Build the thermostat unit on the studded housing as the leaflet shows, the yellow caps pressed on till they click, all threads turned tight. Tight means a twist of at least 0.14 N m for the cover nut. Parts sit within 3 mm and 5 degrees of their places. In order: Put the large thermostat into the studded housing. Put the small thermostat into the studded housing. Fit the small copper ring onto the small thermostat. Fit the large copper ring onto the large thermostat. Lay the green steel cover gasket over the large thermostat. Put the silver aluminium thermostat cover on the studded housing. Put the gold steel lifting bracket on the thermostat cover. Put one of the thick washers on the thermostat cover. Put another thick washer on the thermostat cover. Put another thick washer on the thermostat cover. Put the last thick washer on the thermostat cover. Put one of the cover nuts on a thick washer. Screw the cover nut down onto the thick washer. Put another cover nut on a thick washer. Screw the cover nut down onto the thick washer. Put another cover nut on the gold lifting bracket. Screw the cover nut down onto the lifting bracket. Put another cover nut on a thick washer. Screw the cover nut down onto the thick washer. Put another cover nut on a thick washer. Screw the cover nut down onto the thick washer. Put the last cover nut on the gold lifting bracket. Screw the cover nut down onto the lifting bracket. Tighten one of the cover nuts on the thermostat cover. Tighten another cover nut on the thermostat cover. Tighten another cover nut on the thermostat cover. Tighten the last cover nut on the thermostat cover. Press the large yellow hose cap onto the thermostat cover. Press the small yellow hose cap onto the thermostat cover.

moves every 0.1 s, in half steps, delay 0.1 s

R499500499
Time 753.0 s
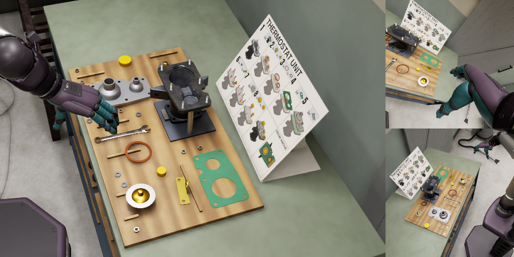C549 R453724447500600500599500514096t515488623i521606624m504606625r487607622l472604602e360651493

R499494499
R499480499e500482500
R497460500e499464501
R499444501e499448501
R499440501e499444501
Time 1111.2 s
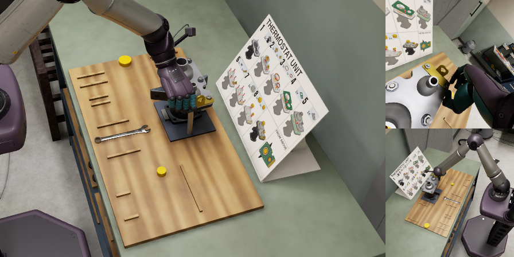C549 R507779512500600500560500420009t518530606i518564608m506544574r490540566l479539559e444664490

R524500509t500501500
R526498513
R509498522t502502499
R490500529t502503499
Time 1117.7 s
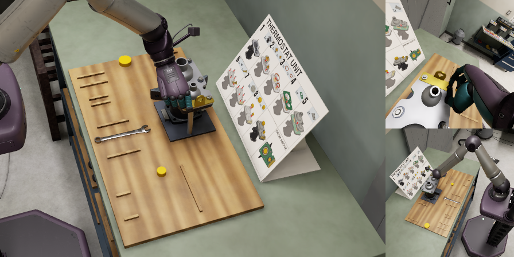C549 R509779515521598506530500404002t516536606i519559608m506545563r490543556l478541551e444665494

R497502500503532497500
R497502500501524499500
R496502499501518499500
R496502499501516499500
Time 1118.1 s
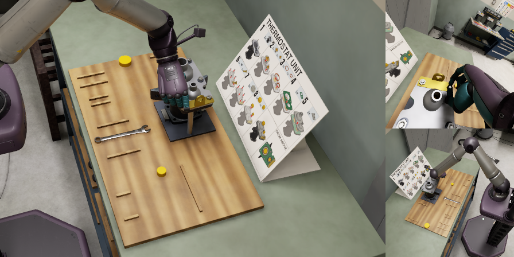C549 R509779515523597503512500401002t515536606i519559608m506545563r490543556l478541551e446667497

R496502499500514497500
R496502499499514499500
R499498499500496500500
Rt507520487i504481486
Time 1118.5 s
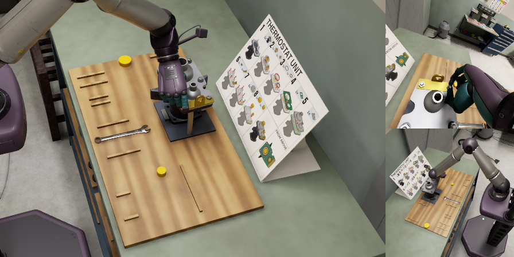C549 R509779515524597501507499400002t515536606i519559608m506545563r490543556l478541551e447668497

hold
hold
hold
R497500497501500501500t504512493i502489493
R497502497501496501500t500501500i500499500
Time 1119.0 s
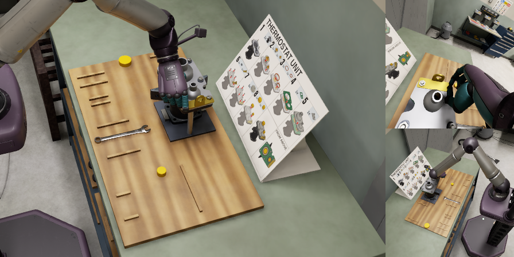C549 R509779515524597503511500401002t515536606i518559608m506545563r490543556l478541551e446668497

R496500496500494503500t500498500i500502500
R496500496499490501500t500495501i500504500
R497500497499482501500t500495500i500505500
R500498497500472503500i499504500m500499502r500499501l500499501
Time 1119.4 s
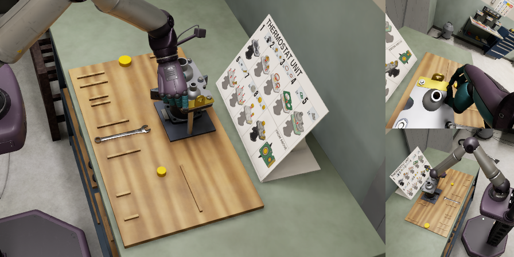C549 R508779515523597503515500401006t515533607i518562608m506545563r490543556l478541551e446667496

R500498497500452503500t501498500m500499505r500497503l500499504
R500498494499440504500m500500506r500498506l500499503
R498498496500450503500t501499500m500500506l501499506
R497498497500470503500t501500500i500499500m500500506r500500503l501499504
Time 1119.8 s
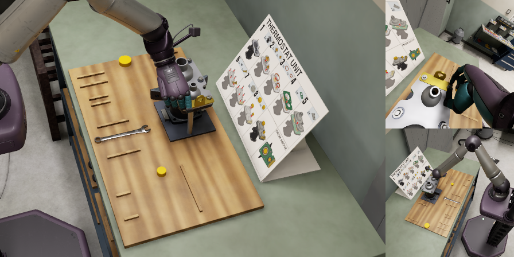C549 R508779515519598508540500409010t516530607i517565608m506545568r490540560l478540555e443663492

Rt501500500m500499505r500500502l501499504
Rr500500502
Rr500500502
Rm500500501r500500502
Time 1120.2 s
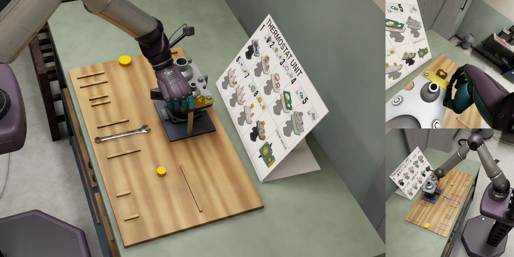C549 R508779515517598510548501412009t517530607i517564608m506543573r490540564l479539559e442663491

R499500499499504499500r500500502
R499500499500510497500
R500502500500512497500t500501499i500498499
R499502499500510497500t501504498i501495498m500500498r500501499l500500499
Rt500501499i500498499m499500500r500501500l501500500
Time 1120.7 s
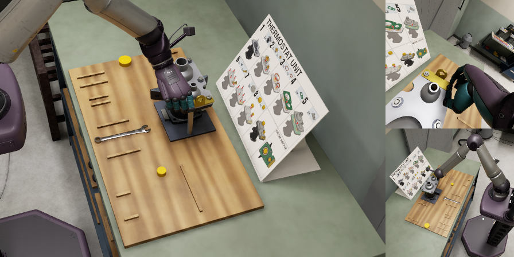C549 R508780515519598509544500410008t517531606i518563608m506543574r490540566l479539559e443663493

R499500499500504500500t500500501m500500501r500500501l500500501
R500498497t500503501i500496501r500500501l500500501
Ri500496501
R500498497500502500500t500504500i500495500
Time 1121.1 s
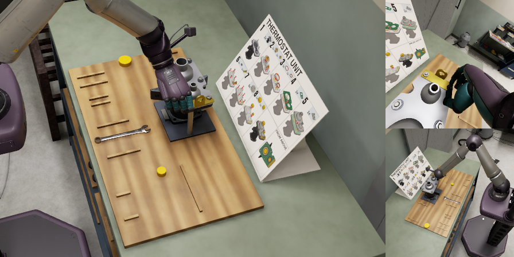C549 R508780515519598509542500409005t517532606i518561608m506543574r490540566l479539560e443664493

Rt500499499i500499499
R499498499501502499500t501507496i502492495m500500498r500500498l500500498
Rt502515491i503486491m500500497r500500497l501500497
R499498499500502500500t503520488i504482488m500500497
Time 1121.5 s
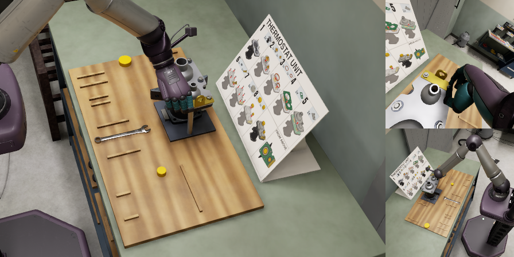C549 R509780515519598509541500409002t518534606i519558607m506543573r490540565l478539559e443664493

R499500499500502500500m500500497r500500497l501501497
Rt503521487i504480487m500500497r500500497
Rm500500497l501500498
R497500497500506500500m500500497r500500497l500500498
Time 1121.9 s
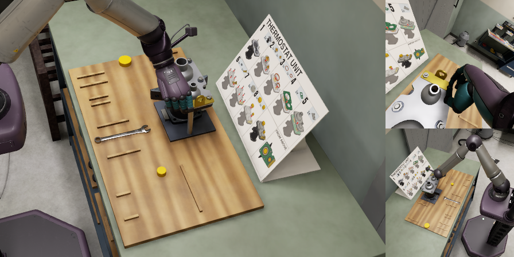C549 R509780515520598508540500408001t517535606i518558608m506543570r490540562l479540556e444664493

R499500499501516499500m500500497l500500498
R497500500501526499500
R497500500500530497500m500500497r500501497l500501498
R497502500500532497500
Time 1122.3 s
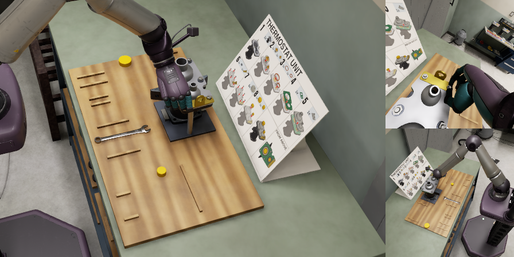C549 R509779515521597507531500405001t517535607i519558608m507543566r490540559l479540553e445665494

R497502500500532497500
R496502499503532497500i504480486m500501498r500501499l500501499
R496502499501534499500
R496502499501528499500
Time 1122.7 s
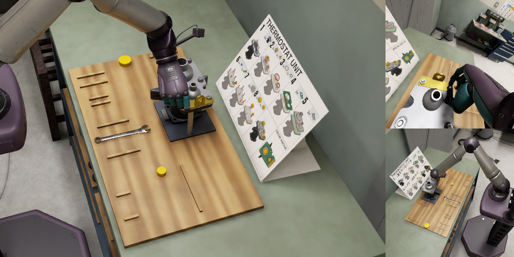C549 R509779515524597503514500401001t515535606i519558609m507544564r490541557l478541552e446668496

Rm500501499r499501499
hold
hold
R496502499500502500500
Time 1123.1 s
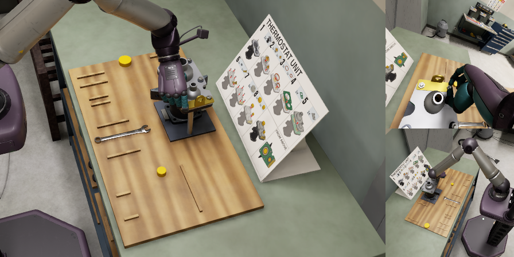C549 R509779515524597501504500400002t515535606i519558609m507545562r490542556l478542551e447669497

hold
hold
R499498499500500500500
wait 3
R497500497500498500500t506518489i503482488r500501500
R496500499500496500500t503508496i501492496
R496500499500494500500t500499500i500501500r500499500
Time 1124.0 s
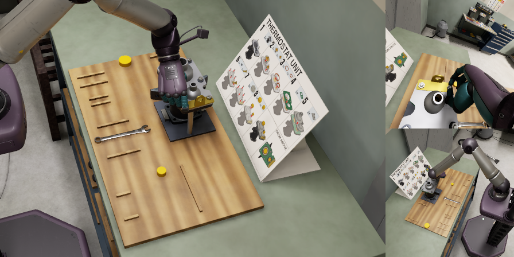C549 R509779515524597501505500400002t515535606i519558609m507545562r490543556l478542551e447669497

R496500499500492500500t500497500i500503500r500499500
R497500497501484501500t499495500i499505500
R500498497501476501500t500493501i499507500m500499504r500500503l500499501
R500496497501478501500t501497500i499504499m500498507r500499504l501498505
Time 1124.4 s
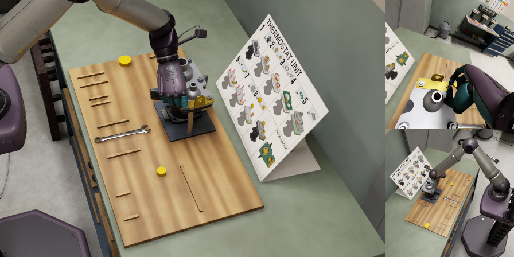C549 R508780515524597503511500401007t515532606i519562609m507545562r490542556l478542551e446667496

Rt502499500m500499508r500497505l500499504
Ri500499499m500499507r500499506l500499503
R499500499m500500505l500500502
Rr500501503
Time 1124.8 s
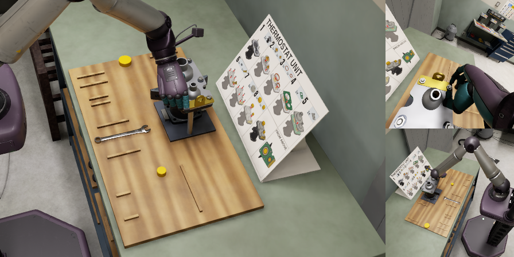C549 R508779515523597505519500402010t517529607i518565608m507543571r490539562l478540555e446666495

Rr500500502l501500502
Rm500500501r500500502
Rl500500502
hold
Rl500500501
hold
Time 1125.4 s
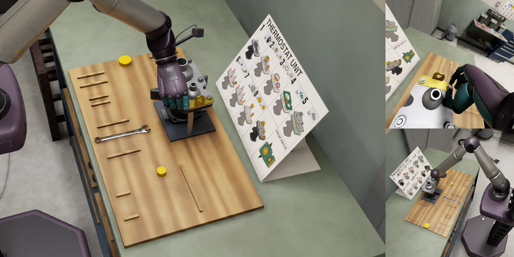C549 R508779515523597505519500402009t517530607i518564608m507543574r490540566l479539560e446666495

Rl501499501
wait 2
R498498496497476503500
R498498493496452504500
R498498493496432507500
R500498494497426506500
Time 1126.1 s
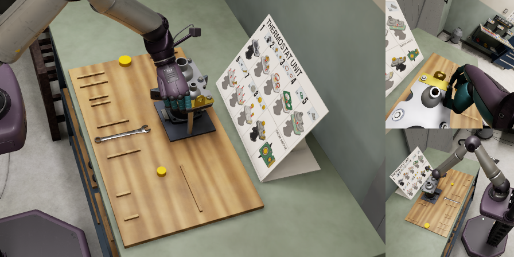C549 R508779515520598507534499406009t517530607i518564608m507543574r490540566l479539560e445665494

R500498497497424506500
R500498497497424506500
R500498497496424504500
R498500496496428504500
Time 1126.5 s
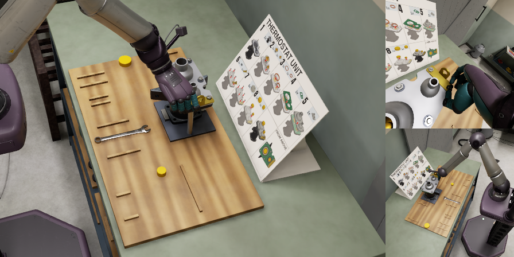C549 R509779514511599512574500433009t517530607i518564608m507543574r490540566l479539560e440660487

R499498499497450503500
R499498499499472501500
R499498499
hold
